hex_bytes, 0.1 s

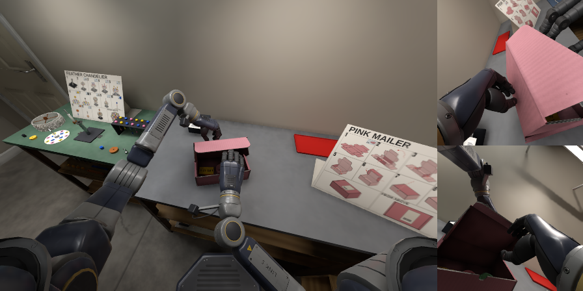R 28 444 328, 4 53 85, 8 -85 53, 44, tips 15 17 124, 21 76 125, 4 76 125, -12 77 122, -27 79 109. L -30 476 465, 9 99 -12, -98 7 -19, 8, tips 15 -35 125, 20 -58 125, 4 -59 125, -12 -59 121, -28 -61 109. Base. Head 0 47. Camera 1423, 0 73 68, 100 0 0

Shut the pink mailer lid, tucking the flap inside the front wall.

8238008077FE8037D88A6800800800800800800800800800800800800800800800800800800806805804E78800800800800800800800800800800800800800800800800800800800800
